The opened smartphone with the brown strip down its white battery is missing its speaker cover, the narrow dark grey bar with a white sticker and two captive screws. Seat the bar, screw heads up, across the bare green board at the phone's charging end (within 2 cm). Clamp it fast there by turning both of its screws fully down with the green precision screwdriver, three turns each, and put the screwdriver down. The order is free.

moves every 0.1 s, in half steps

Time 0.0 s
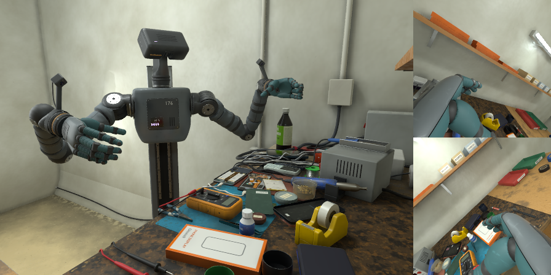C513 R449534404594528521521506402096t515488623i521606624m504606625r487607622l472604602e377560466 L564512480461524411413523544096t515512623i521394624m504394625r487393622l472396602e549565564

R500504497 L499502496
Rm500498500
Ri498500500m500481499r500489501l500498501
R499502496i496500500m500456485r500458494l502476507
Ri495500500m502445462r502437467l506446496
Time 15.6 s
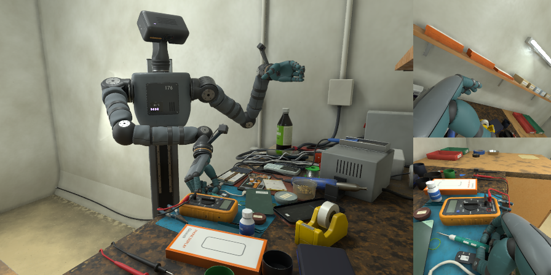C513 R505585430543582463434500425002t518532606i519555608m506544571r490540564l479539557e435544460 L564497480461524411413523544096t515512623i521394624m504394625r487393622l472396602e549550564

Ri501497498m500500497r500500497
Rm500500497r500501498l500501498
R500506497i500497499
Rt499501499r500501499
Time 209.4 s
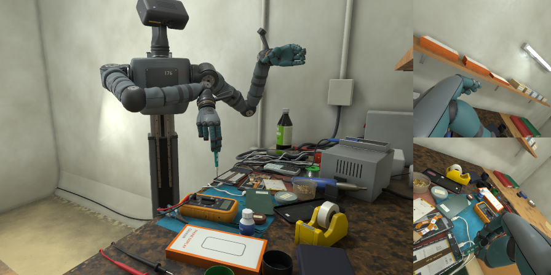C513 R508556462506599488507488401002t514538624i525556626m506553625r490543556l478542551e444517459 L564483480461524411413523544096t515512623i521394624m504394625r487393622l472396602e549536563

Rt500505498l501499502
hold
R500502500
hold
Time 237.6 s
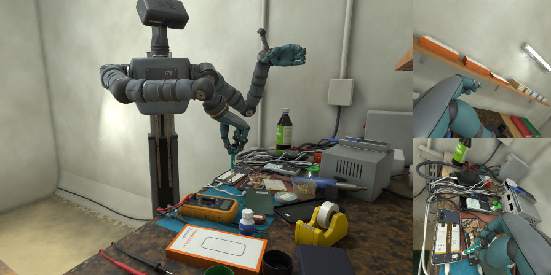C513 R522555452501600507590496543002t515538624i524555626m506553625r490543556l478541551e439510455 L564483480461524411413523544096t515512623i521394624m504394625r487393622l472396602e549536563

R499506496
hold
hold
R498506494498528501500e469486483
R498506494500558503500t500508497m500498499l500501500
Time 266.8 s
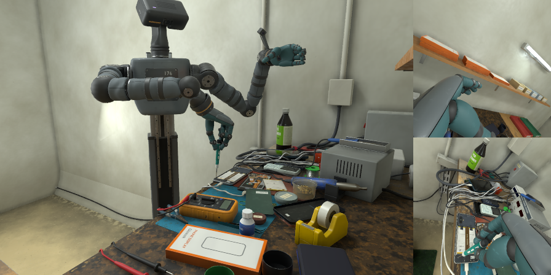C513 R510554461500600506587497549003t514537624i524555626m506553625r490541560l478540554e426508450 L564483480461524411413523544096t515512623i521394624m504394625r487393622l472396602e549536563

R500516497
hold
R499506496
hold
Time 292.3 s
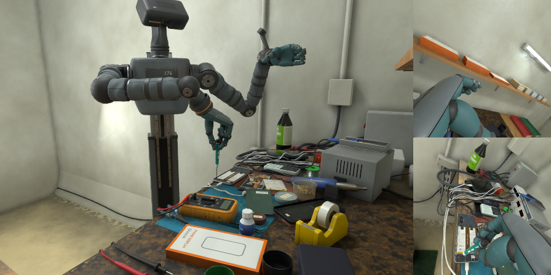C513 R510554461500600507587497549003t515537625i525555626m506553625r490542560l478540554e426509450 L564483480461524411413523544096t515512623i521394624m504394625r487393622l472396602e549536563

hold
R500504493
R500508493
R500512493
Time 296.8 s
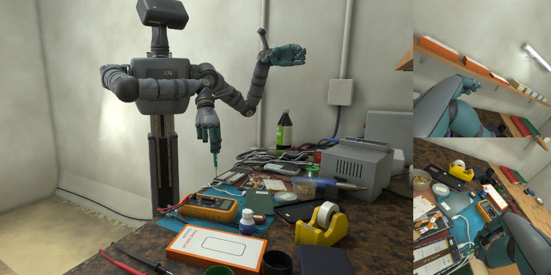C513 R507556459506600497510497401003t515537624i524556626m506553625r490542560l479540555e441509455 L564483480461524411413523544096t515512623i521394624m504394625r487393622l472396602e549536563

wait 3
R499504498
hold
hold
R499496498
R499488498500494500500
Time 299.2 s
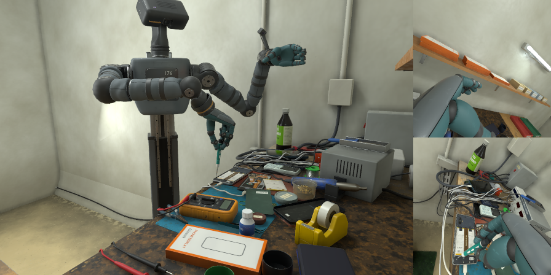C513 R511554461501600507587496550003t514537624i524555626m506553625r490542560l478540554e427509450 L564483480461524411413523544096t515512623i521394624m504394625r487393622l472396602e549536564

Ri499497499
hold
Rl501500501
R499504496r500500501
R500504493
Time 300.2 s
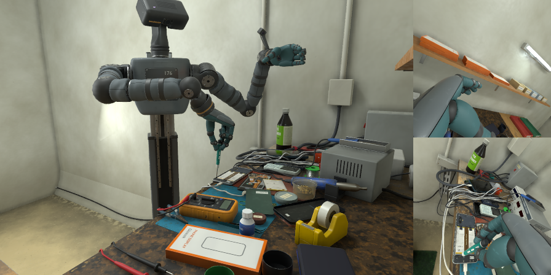C513 R511554460501600507587496550003t514537624i524556626m506553625r490542560l479540555e427509450 L564483480461524411413523544096t515512623i521394624m504394625r487393622l472396602e549536564

R495510494
R498512497
hold
hold
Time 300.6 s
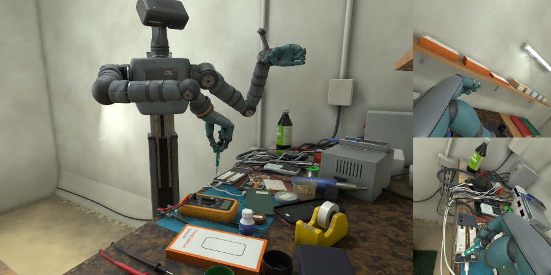C513 R510556460501600507587496550003t514537624i524556626m506553625r490542560l479540555e426510450 L564483480461524411413523544096t515512623i521394624m504394625r487393622l472396602e549536564

R499504496
hold
R499502496
R499498496
R499494496
R500492497
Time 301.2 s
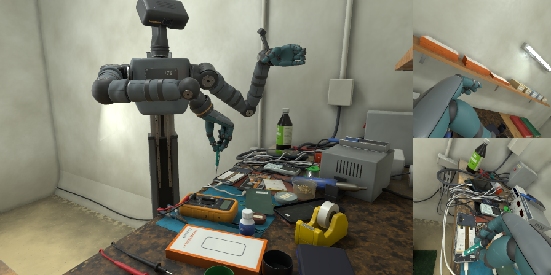C513 R510555460501600507587496550003t514537624i524556626m506553625r490542560l479540555e426510450 L564483480461524411413523544096t515512623i521394624m504394625r487393622l472396602e549536564

R500494497
hold
hold
hold
R499506496
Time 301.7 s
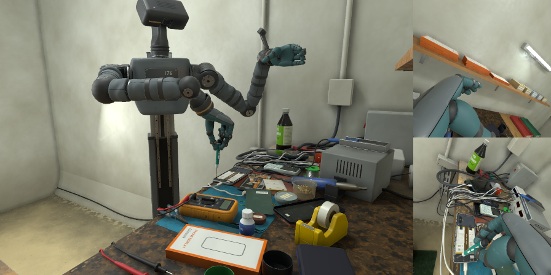C513 R510554460501600507587496550003t514537624i524556626m506553625r490542560l479540555e426509450 L564483480461524411413523544096t515512623i521394624m504394625r487393622l472396602e549536564

R499510496
R499512496
R500512497
hold
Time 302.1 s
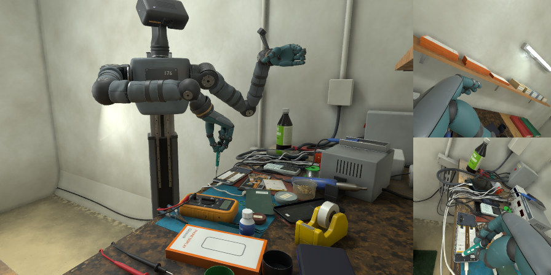C513 R510556460501600507587496550003t514537624i524556626m506553625r490542561l479540555e426510450 L564483480461524411413523544096t515512623i521394624m504394625r487393622l472396602e549536564

hold
R499504496
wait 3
R500498497
R500494497
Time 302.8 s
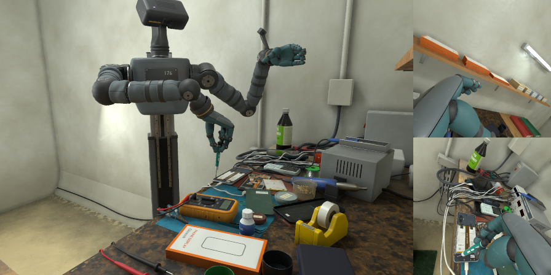C513 R510555460500600507587496550003t514537624i524556626m506553625r490542560l479540555e426510450 L564483480461524411413523544096t515512623i521394624m504394625r487393622l472396602e549536564

R500492497
R499494496
R499496496
hold
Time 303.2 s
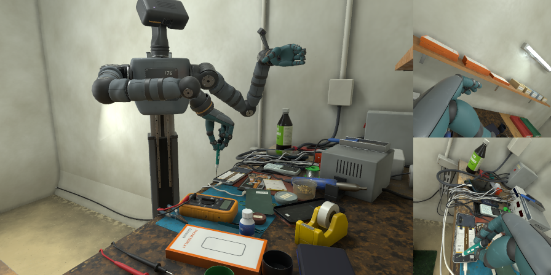C513 R510554460501600507587496550003t514537624i524556626m506553625r490542560l479540555e426509450 L564483480461524411413523544096t515512623i521394624m504394625r487393622l472396602e549536564

hold
hold
R500508497
R500512497
R500514497
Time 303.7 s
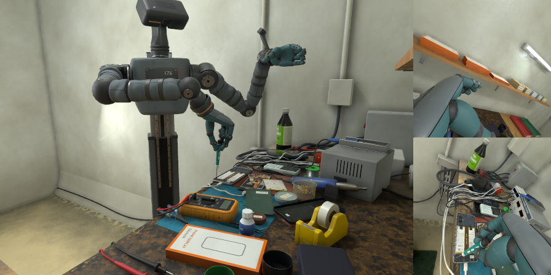C513 R510555460501600507587496550003t514537624i524556626m506553625r490542560l479540555e426510450 L564483480461524411413523544096t515512623i521394624m504394625r487393622l472396602e549536564

R500512497
hold
hold
R498502497
R498496497t501506498i499496499
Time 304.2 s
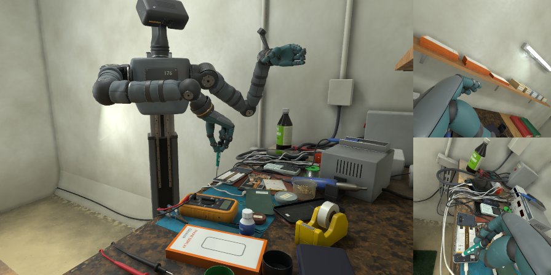C513 R511555460501600507587496550003t514537624i524556626m506553625r490542560l479540555e426510450 L564483480461524411413523544096t515512623i521394624m504394625r487393622l472396602e549536564

R499494496r499500499l500500499
R500494497t500505499
R500496497
Rl500500501
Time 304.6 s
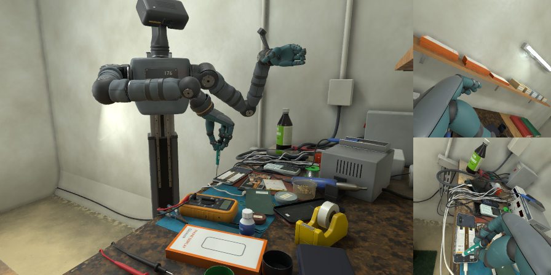C513 R510554460501600507587496550003t514537625i524555626m506553625r490541560l479540554e426510450 L564483480461524411413523544096t515512623i521394624m504394625r487393622l472396602e549536564

Rt500505498m500499500r500500501
hold
hold
R499506496
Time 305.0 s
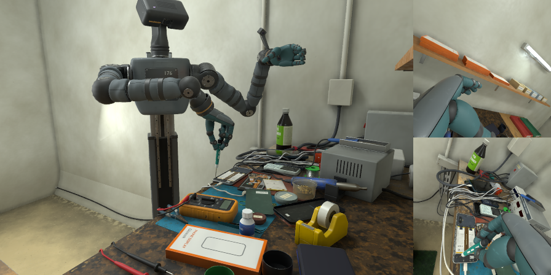C513 R510554460501600507587496550003t514537624i524555626m506554626r490541561l478540555e426510450 L564483480461524411413523544096t515512623i521394624m504394625r487393622l472396602e549536564

R498510497
R498512497
R498512497
hold
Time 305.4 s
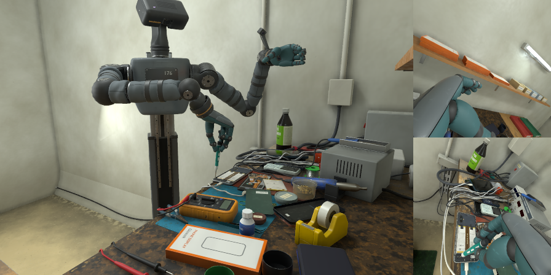C513 R510556460501600507587496550003t514537624i524555626m506554626r490541561l478540555e426511450 L564483480461524411413523544096t515512623i521394624m504394625r487393622l472396602e549536564

hold
hold
R499500496
R499494496
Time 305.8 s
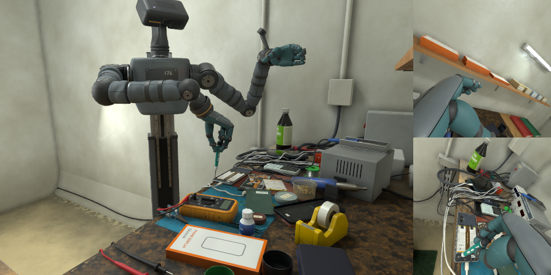C513 R510555460501600507587496550003t514537624i524555626m506554626r490541561l478540555e426511450 L564483480461524411413523544096t515512623i521394624m504394625r487393622l472396602e549536564

R500492497
R500494497
hold
R500500497
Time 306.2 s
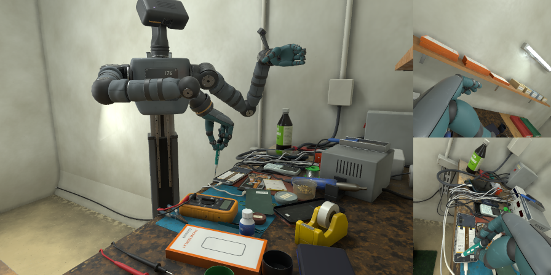C513 R510554460501600507587496550003t514537624i524555626m506554626r490541561l478540555e426510450 L564483480461524411413523544096t515512623i521394624m504394625r487393622l472396602e549536564

hold
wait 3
R499500496
R499496496
R499494496
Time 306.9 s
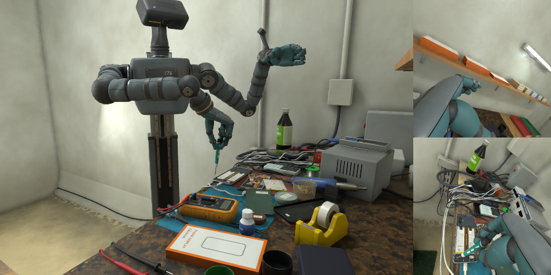C513 R510553460501600507587496550003t514537624i524555626m506554626r490541561l478540555e426509450 L564483480461524411413523544096t515512623i521394624m504394625r487393622l472396602e549536564

R499496496
R499498496
R500498497
hold
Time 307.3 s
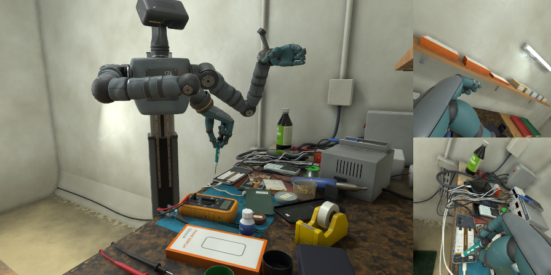C513 R510552460501600507587496549003t514537624i524555626m506554626r490541561l478540555e426509450 L564483480461524411413523544096t515512623i521394624m504394625r487393622l472396602e549536564

hold
R498502497
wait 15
Rm500498499
hold
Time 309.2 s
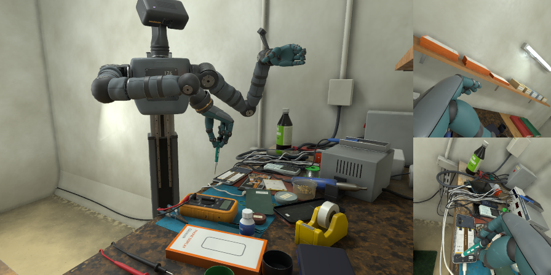C513 R510552460501600507587496550003t514537624i524555626m506554625r490541561l478540555e426509450 L564483480461524411413523544096t515512623i521394624m504394625r487393622l472396602e549536564

hold
R504514499
R507522500e506498501
R506518498
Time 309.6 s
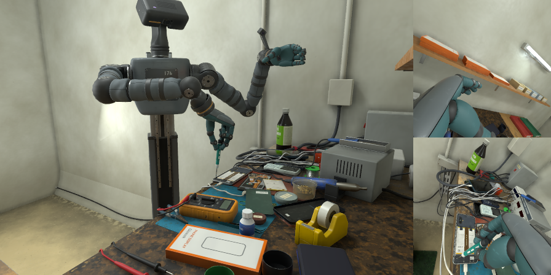C513 R511554461500600507587496550003t514537624i524555626m506553625r490541561l478540555e427509450 L564483480461524411413523544096t515512623i521394624m504394625r487393622l472396602e549536564

hold
hold
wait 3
R499502498
R499506498
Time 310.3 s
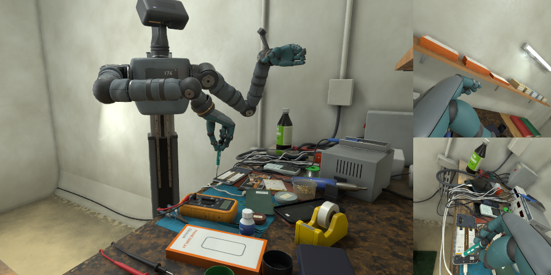C513 R511555461501600507587496550003t514537624i524555626m506553625r490541561l478540555e427509450 L564483480461524411413523544096t515512623i521394624m504394625r487393622l472396602e549536563

R499508496
R499508496
R500508497
hold
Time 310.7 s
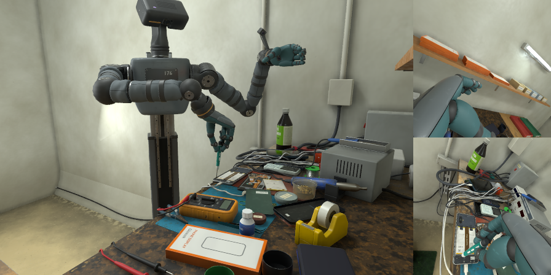C513 R511556461501600507587496550003t514537624i524555626m506553625r490541561l478540555e427510450 L564483480461524411413523544096t515512623i521394624m504394625r487393622l472396602e549536563

hold
Rt499505499
Rm500498499r500500499l501500499
R498504494498504501500
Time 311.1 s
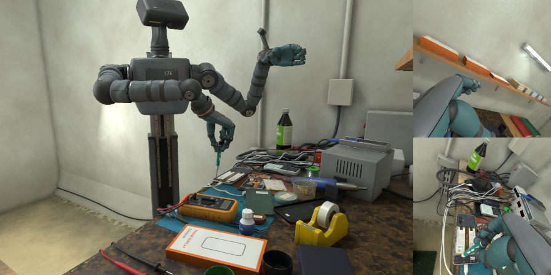C513 R511556461501600507587496549002t514537624i524555626m506553625r490541560l478540555e427510450 L564483480461524411413523544096t515512623i521394624m504394625r487393622l472396602e549536563

R497506492498528501500t500506498
R495506494500552500500r500500499
R492504493502564499500
R494504492502566499500
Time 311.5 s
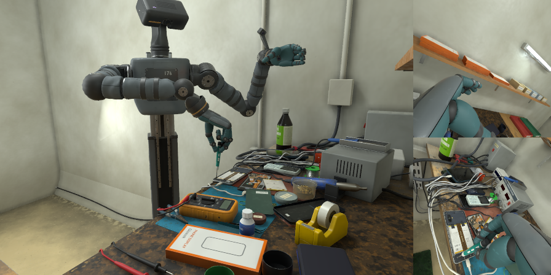C513 R510556460503600506599496513002t514537624i524555626m506554625r490541559l479540554e420507448 L564483480461524411413523544096t515512623i521394624m504394625r487393622l472396602e549536563

R497504492501566502500t502506499i499495499l500500499
R495506494501566502500
R494506495501566502500
R495504494500566500500
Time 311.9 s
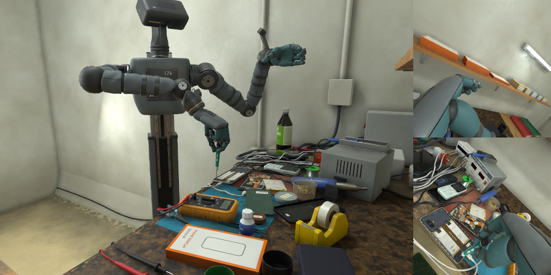C513 R509556459505600504594497465002t515537625i525555626m506554625r490541559l478540553e419501448 L564483480461524411413523544096t515512623i521394624m504394625r487393622l472396602e549536563

R496504495500568500500
R495504496502568499500
R495504496502566499500e546502510
R494504495501566502500
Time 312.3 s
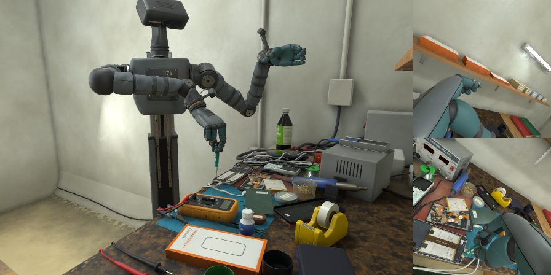C513 R509556459507600501565496424002t515537625i525555627m506554625r490541559l478540553e425503449 L564483480461524411413523544096t515512623i521394624m504394625r487393622l472396602e549536563

R493504498501566502500e557524519
R493504500501566502500
R494504499500566500500
R494504499500562500500
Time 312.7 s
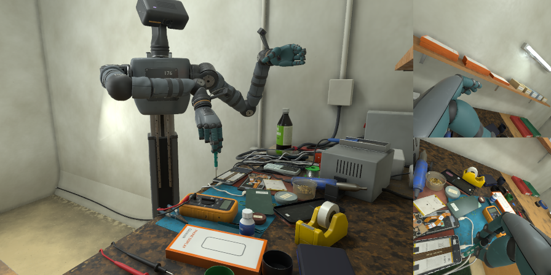C513 R508556459507600498522497402002t515537625i525555627m506554625r490541559l478540553e436507453 L564483480461524411413523544096t515512623i521394624m504394625r487393622l472396602e549536563

R496504501501538502500e539498518
R499504498501514502500
hold
hold
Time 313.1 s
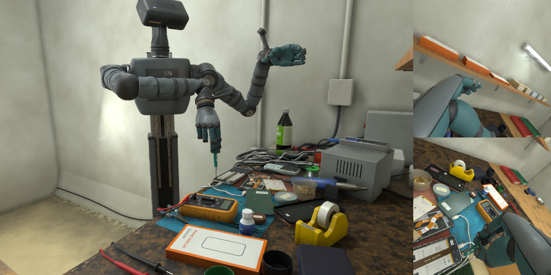C513 R507556459506600498510497401002t515537625i525555627m506554625r490541559l478540553e441507455 L564483480461524411413523544096t515512623i521394624m504394625r487393622l472396602e549536563

R499496498
R499488498500494500500
R504490495500464500500
R505498494500430500500
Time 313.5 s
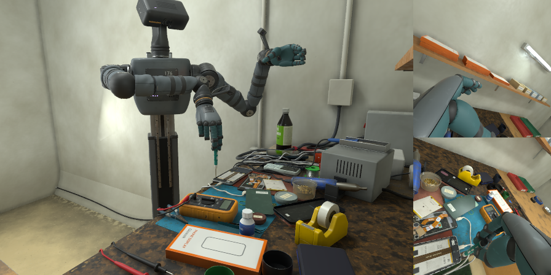C513 R508554459506600499528497404002t515537625i525555627m506554625r490541559l478540553e438506454 L564483480461524411413523544096t515512623i521394624m504394625r487393622l472396602e549536563

R505500494500414500500e438482474
R506502495500412500500e439484479
R506502498500412500500e442488484
R507502500502414499500
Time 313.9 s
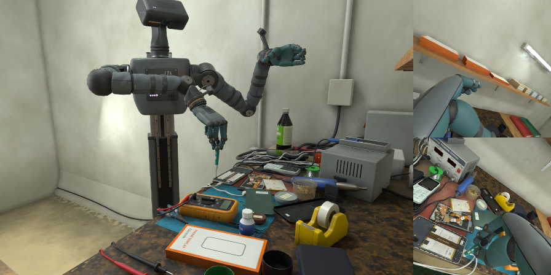C513 R509554459505600502581497442002t515537625i525555627m506554625r490541559l478540553e424503449 L564483480461524411413523544096t515512623i521394624m504394625r487393622l472396602e549536563

R506502501502418499500
R504502499502424499500e479482496
R504502499499428498500
R504502499499428498500
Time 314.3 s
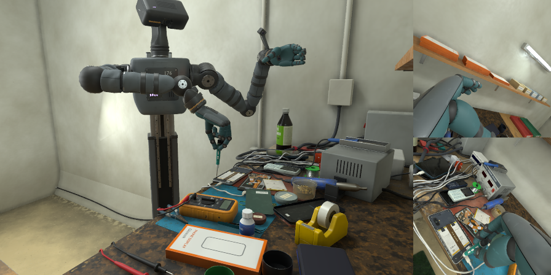C513 R510554460503600505600497494002t515537625i525555627m506554625r490541559l478540553e419501448 L564483480461524411413523544096t515512623i521394624m504394625r487393622l472396602e549536564

R504502502500428500500
R501504502500426500500
R501504504502426499500
R501504502500448497500
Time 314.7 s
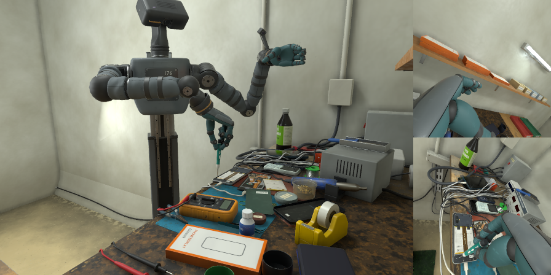C513 R511554461500600507589497545002t515537625i525555627m506554625r490541559l478540553e425508449 L564483480461524411413523544096t515512623i521394624m504394625r487393622l472396602e549536564

R500502500499478498500
hold
R499502496500500500500
R499504496
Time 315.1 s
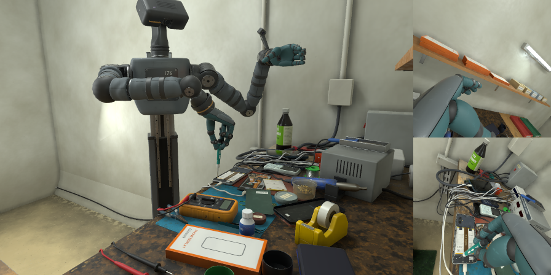C513 R511554461500600506587497549002t515537625i525555627m506554625r490541559l478540553e427509450 L564483480461524411413523544096t515512623i521394624m504394625r487393622l472396602e549536564

hold
R496506498
R492508499
hold
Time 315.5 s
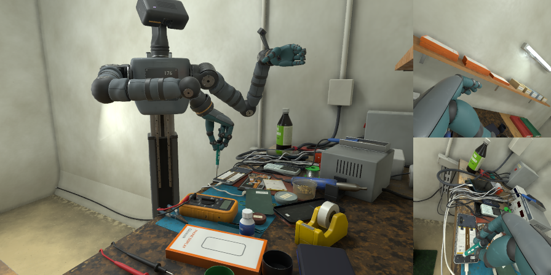C513 R510554461500600506587497549002t515537625i525555627m506554625r490541559l478540553e426509450 L564483480461524411413523544096t515512623i521394624m504394625r487393622l472396602e549536564

R498504497
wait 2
R499504496
R498508497
R498510497
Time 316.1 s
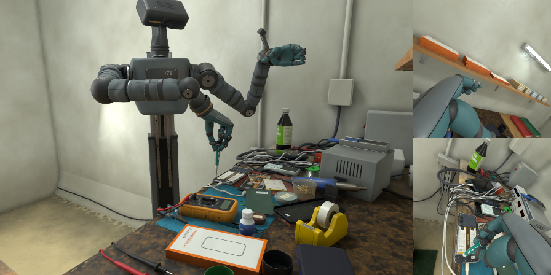C513 R510555461500600506587497549002t515537625i525555627m506554625r490541559l478540553e426509450 L564483480461524411413523544096t515512623i521394624m504394625r487393622l472396602e549536564

R499508496
hold
hold
R499506496500528500500
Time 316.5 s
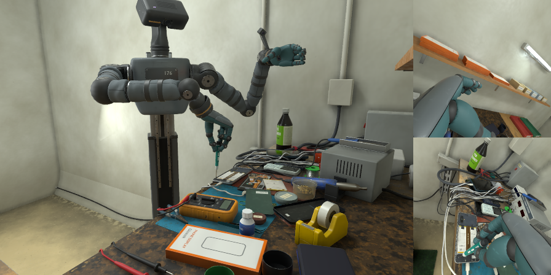C513 R510555461500600506587496549002t515537625i525555627m506553625r490541559l478540553e425510450 L564483480461524411413523544096t515512623i521394624m504394625r487393622l472396602e549536564

R499506496500554500500e463470488
R496504495500564500500
R496506495501566502500
R496506495501566502500
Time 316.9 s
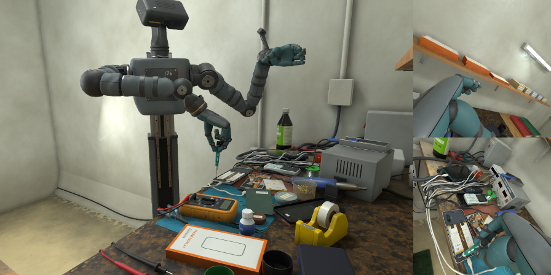C513 R510556461503600505600497507002t515537625i525555627m506553625r490541559l478540553e419503448 L564483480461524411413523544096t515512623i521394624m504394625r487393622l472396602e549536563

R496506495500566500500
R496506495500568500500
R496506495500568500500
R498504494500566500500
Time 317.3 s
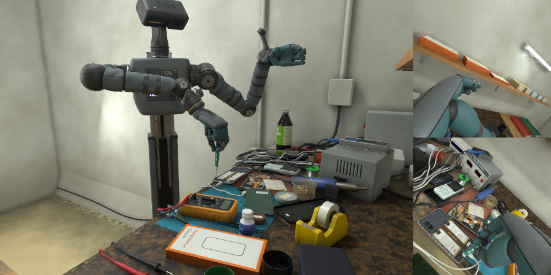C513 R509556460505600504591497458002t515537625i525555627m506553625r490541559l478540553e420500448 L564483480461524411413523544096t515512623i521394624m504394625r487393622l472396602e549536563

R496504495500566500500
R496506495500568500500
R496506498500568500500
R496504498500566500500e559530521
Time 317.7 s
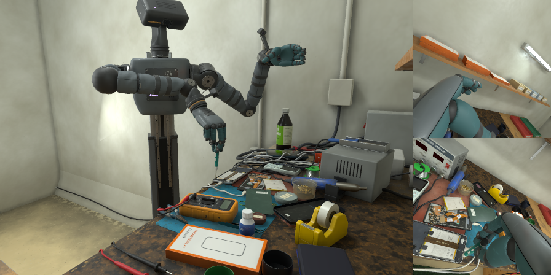C513 R509556460506600501560497420002t515537625i525555627m506553625r490541559l478540553e429502450 L564483480461524411413523544096t515512623i521394624m504394625r487393622l472396602e549536563

R496504498500566500500
R496504498500566500500
R494504499498562501500
R497504500500540503500
